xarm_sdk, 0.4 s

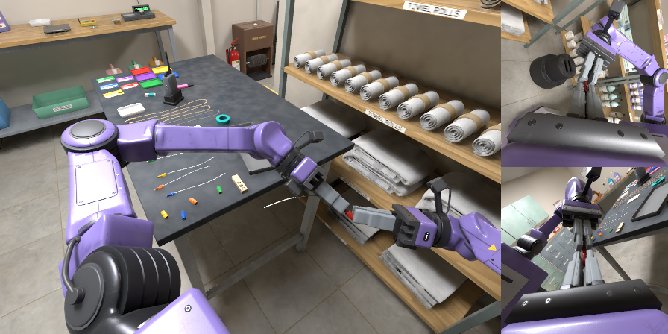R 480 141 137, -55 84 -3, 73 46 -51, 11. L 463 181 147, 23 -87 -44, -45 -49 74, 8. Camera 105 63 558, 49 55 -68, 75 -66 0
right.set_servo_cartesian([480.5, 140.6, 137.3, -92.9, -59.4, 35.7])
right.set_gripper_position(100)
left.set_servo_cartesian([462.6, 180.6, 147.3, 120.6, -30.3, -2.1])
left.set_gripper_position(71)

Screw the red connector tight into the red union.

right.set_servo_cartesian([481.1, 139.8, 138.2, -92.3, -59.4, 34.9])
right.set_gripper_position(47)
left.set_servo_cartesian([462.8, 180.2, 146.3, 192.9, -62.6, -90.6])
left.set_gripper_position(0)
